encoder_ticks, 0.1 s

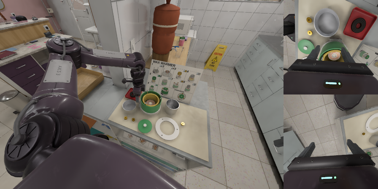R joints 148 54 -141 103 -84 29 126, 458 -353 336, 0 0 -100, 0 100 0, 110. L joints 108 55 -123 97 -71 8 65, 489 316 156, 1 0 -100, 92 40 0, 72. Torso joints 841. Base. Head 34 48. Camera 122 43 690, 56 37 -74, 55 -83 0
3727,2668,446,3217,1093,2374,3476,110,3280,2672,650,3155,1245,2139,2783,72,841,0,0,2048,2430,2594

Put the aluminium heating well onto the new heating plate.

3725,2666,446,3214,1094,2374,3476,110,3269,2761,625,3193,1263,2095,2731,72,841,0,0,2048,2429,2594
